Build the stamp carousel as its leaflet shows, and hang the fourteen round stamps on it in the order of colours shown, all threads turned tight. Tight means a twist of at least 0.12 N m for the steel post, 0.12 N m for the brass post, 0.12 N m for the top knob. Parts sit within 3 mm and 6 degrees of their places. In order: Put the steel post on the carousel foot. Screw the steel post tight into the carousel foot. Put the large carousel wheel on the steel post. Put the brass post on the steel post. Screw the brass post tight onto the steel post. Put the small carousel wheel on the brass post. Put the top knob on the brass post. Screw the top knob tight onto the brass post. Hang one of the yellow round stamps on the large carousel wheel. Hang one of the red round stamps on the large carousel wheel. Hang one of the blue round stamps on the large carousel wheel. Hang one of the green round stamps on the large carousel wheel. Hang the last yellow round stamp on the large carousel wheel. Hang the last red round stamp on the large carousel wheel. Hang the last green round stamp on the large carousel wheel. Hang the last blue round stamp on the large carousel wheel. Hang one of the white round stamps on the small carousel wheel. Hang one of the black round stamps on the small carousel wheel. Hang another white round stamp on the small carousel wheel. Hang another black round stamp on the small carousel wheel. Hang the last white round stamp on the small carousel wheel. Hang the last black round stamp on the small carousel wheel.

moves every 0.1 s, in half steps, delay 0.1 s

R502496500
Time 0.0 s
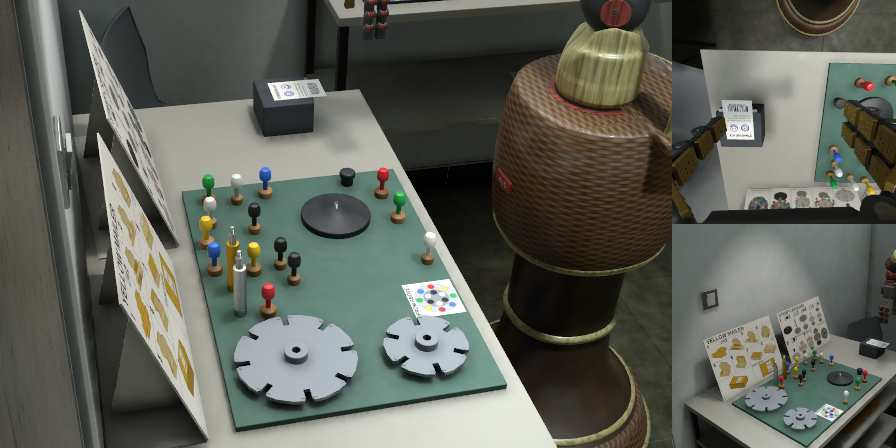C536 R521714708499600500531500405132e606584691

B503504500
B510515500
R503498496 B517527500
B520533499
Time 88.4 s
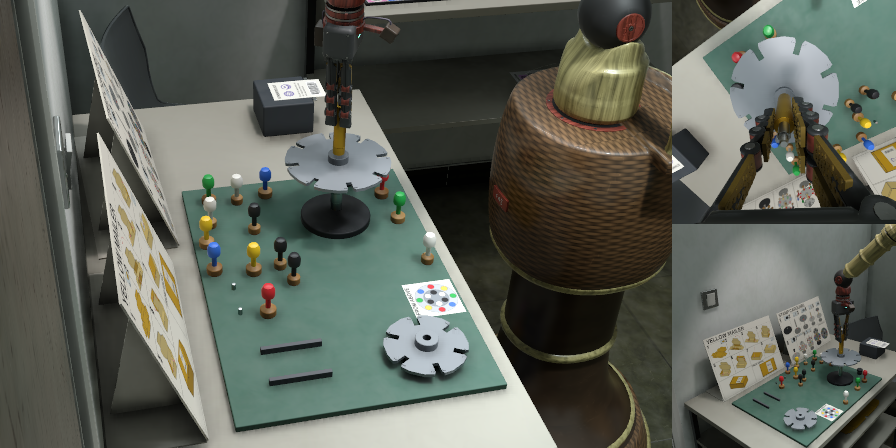C536 R512722636501600500467500406021e592590658

R502496502502620502500
R502496502502620500500
R500496502500622500500
R499496504500622500500
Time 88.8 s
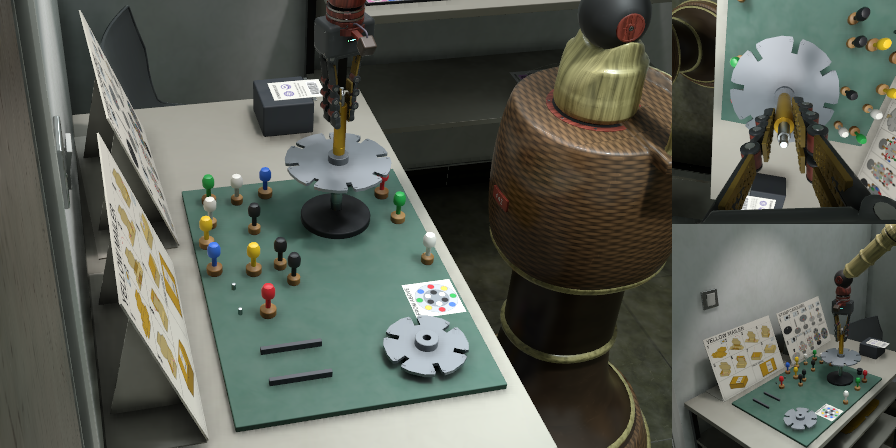C536 R512722636500600500408500461021e592590658

R501496504500622500500
R501496504502620500500
R501496504502620500500
R500496502502618500510
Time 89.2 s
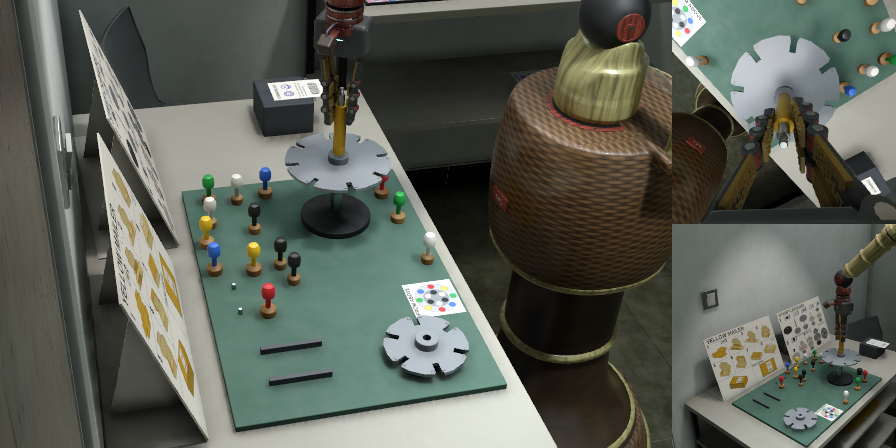C536 R512722636500600500409500542021e592590658

R499496504502600502500
R501496504502574502500
R501496504500542502500
hold
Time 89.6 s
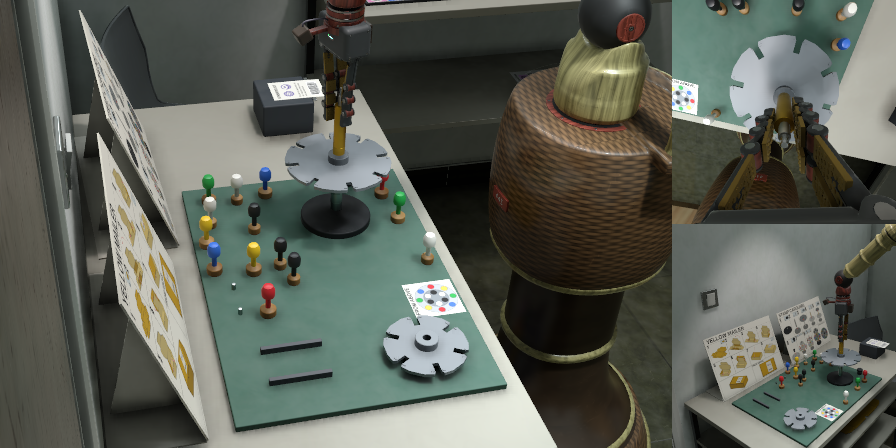C536 R512722636500600500451500587021e592590658

hold
hold
hold
hold
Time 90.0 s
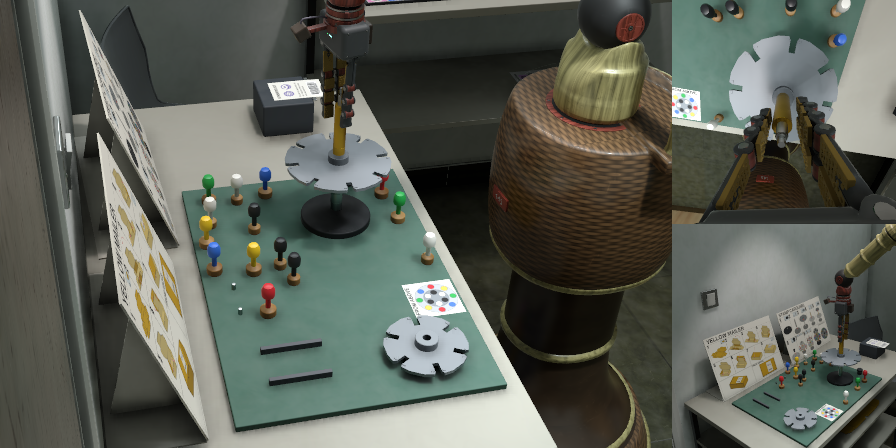C536 R511722637500600500454500589031e593590659

hold
R502496502500476500500
R502496502500448500500
R502498500500418500500
R502498500500398500500
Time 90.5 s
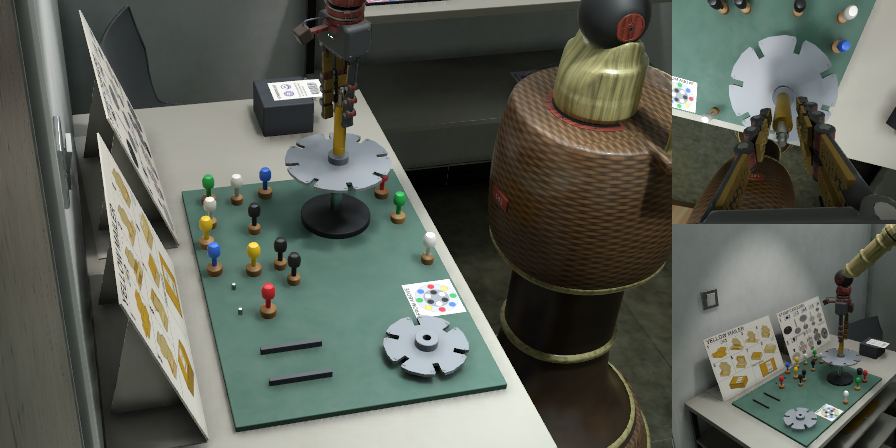C536 R511722636500600500440500580031e593590659

R502498502498388500500
R502496502498384500500
R502496502498384500500
R502496502500384500500
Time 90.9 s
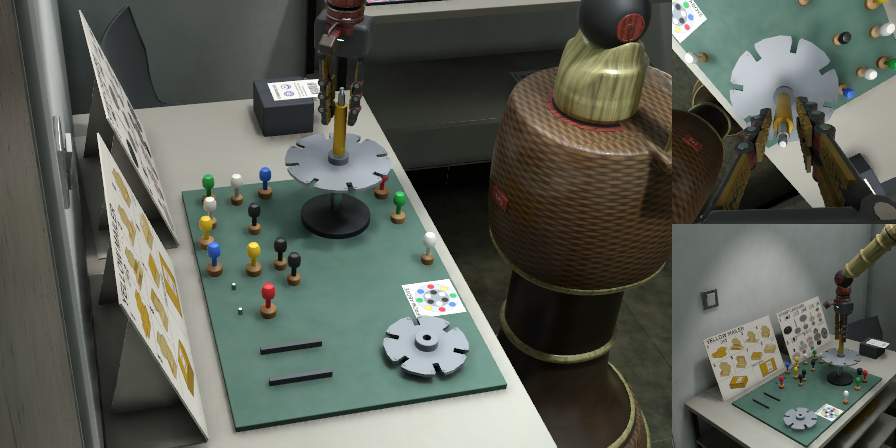C536 R511722636500600500402500520031e593590659

R502498502500384500500
R502498502500384500500
R502498502498386500500
R502496502498386500500
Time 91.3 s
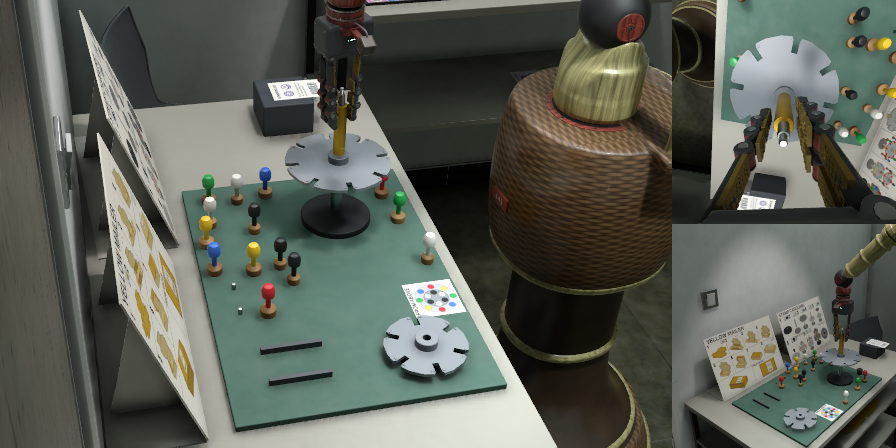C536 R512722636500600500418500443031e592590658

R502496502498384500500
R502496502500384500500
R502496502500384500500
R502498502500384500500
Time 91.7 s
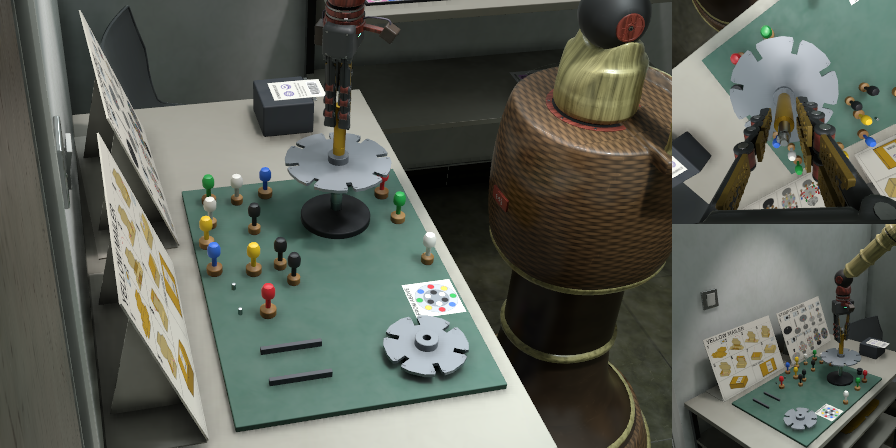C536 R512722636500600500483500401031e592590658

R502498502498384500500
R502498502498386500500
R502496502498386500500
R500496502500384500500
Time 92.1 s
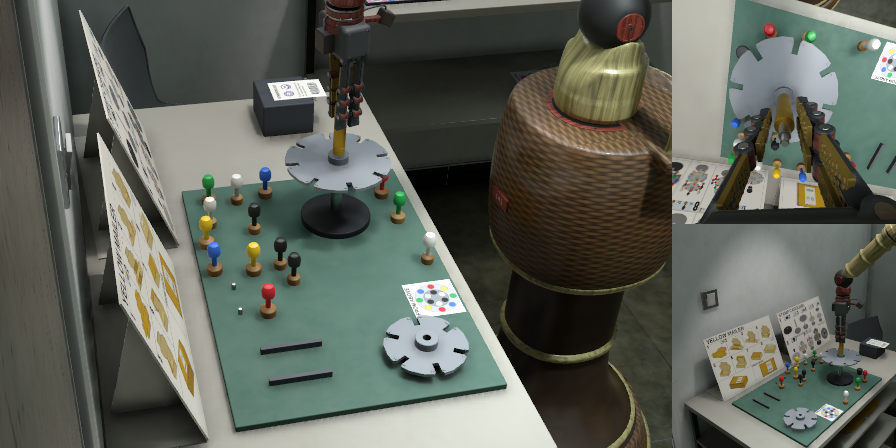C536 R512722636500600500558500419031e592590658

R500496502500384502500
R502498502498384500500
R504498503498384500500
R502498502498388500479
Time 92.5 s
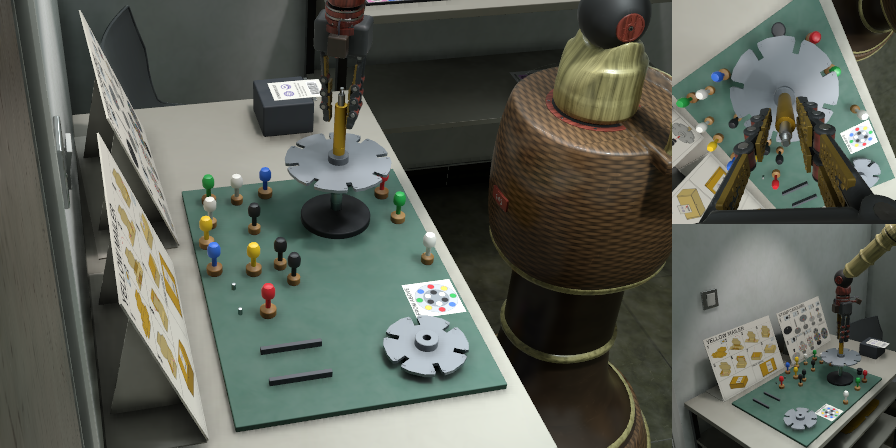C536 R511722636500600500599500485031e592590658

R502496502500404502500
R502496502500426500500
R502496502500458500500
hold
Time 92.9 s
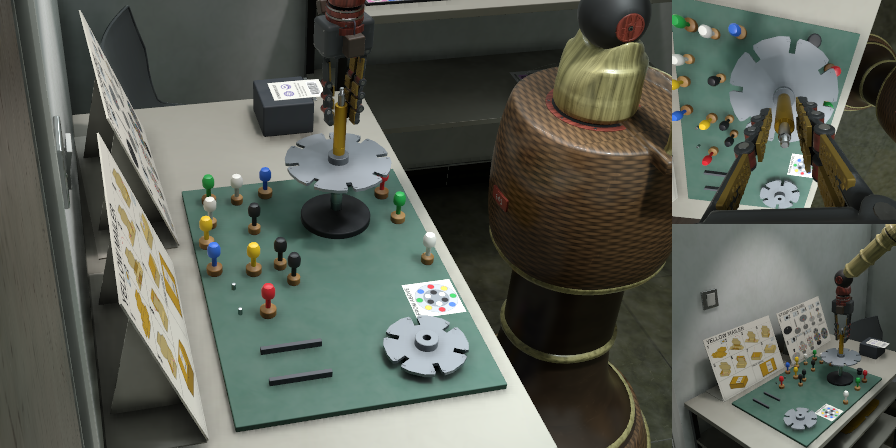C536 R512722636500600500587500550028e593590658

hold
hold
hold
hold
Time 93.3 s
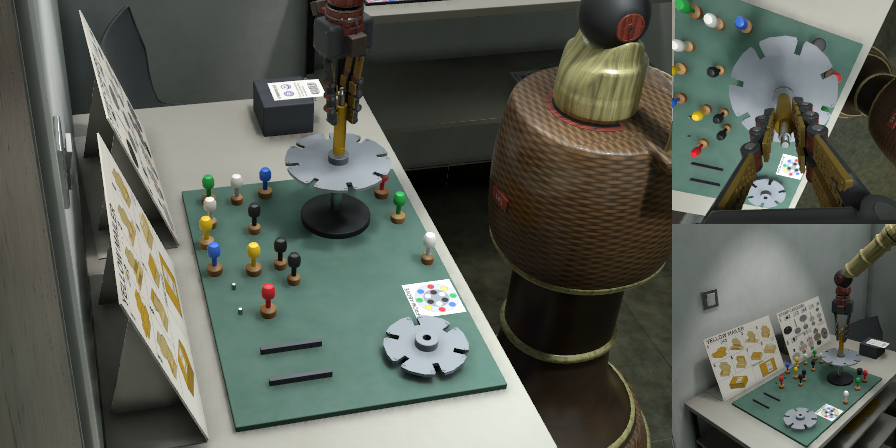C536 R511722636500600500583500556020e592590658

R502498502500524500500
R502498502500552500500
R502498502500584500500
R502498502500604500500
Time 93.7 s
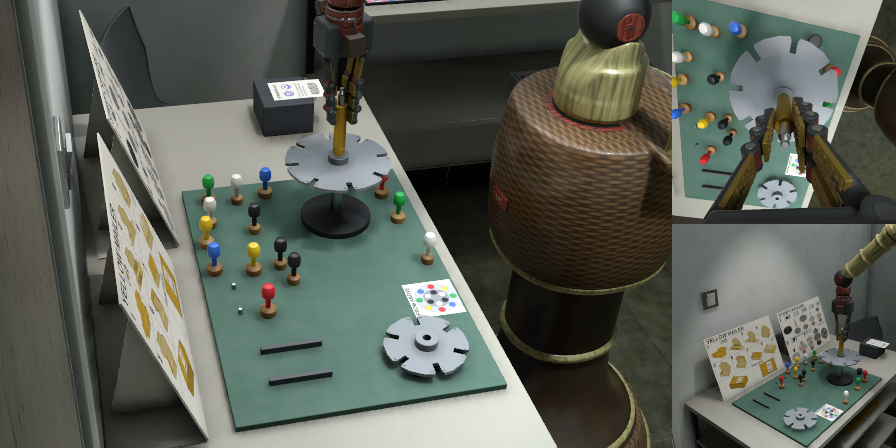C536 R511722636500600500591500541020e592590658

R502496502500614500500
R502496502502616500500
R502496502502618500500
R502496502502618500500
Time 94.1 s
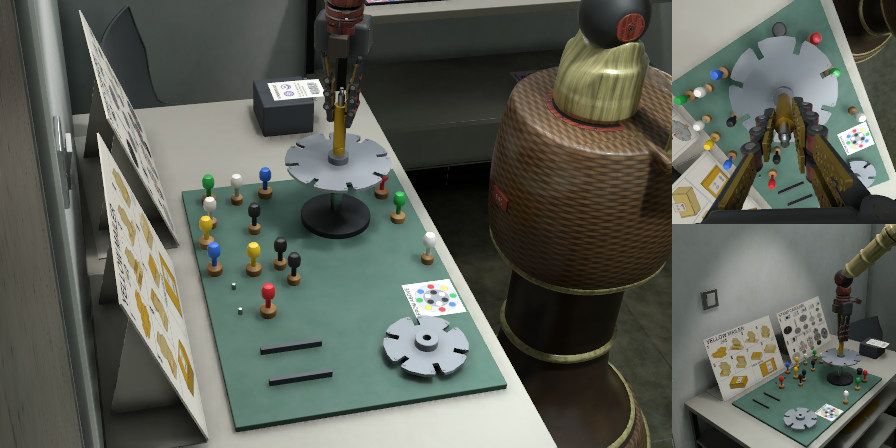C536 R512722636500600500595500469020e592590658

R500496502500618500500
R500496502500616502500
R500496502502616502500
R500496502502618500500
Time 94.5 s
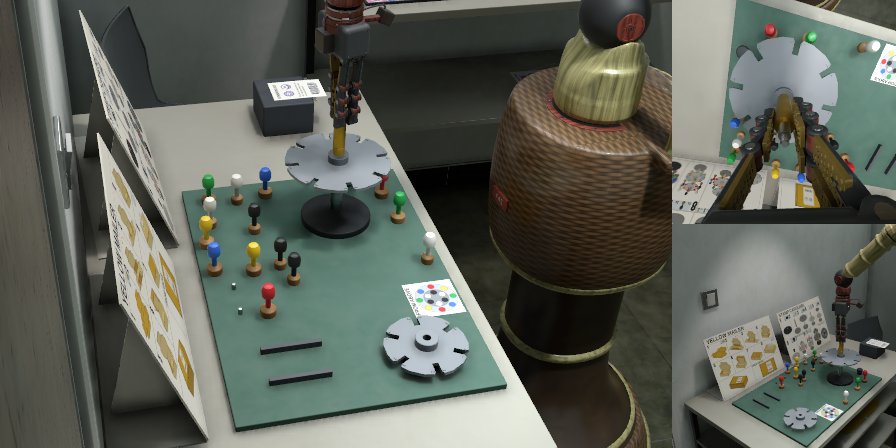C536 R512722636501600500543499410020e592590658

R500496502502618500500
R500496502502618500500
R499496504502616502500
R499496504502616502500
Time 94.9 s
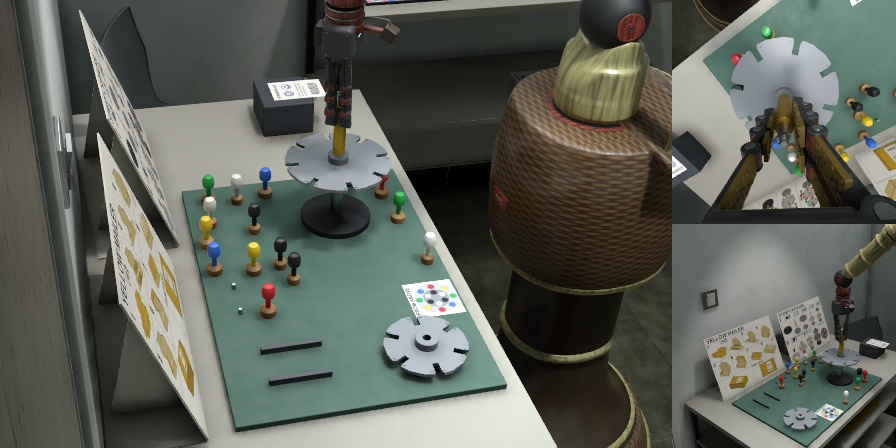C536 R512722636501600500464500407020e592590658

R499496504502606502500
R499496504500592500500
R499496504500574500500
R499496504500562500500
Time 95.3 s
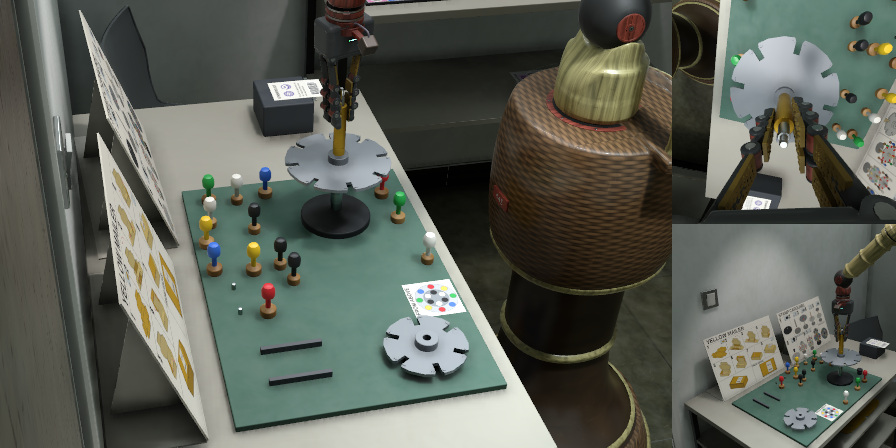C536 R512722636500600500411500454020e592590658

R502496502502556502500
R502496502502554502500
R502496502502552500500
R500496502500552500500
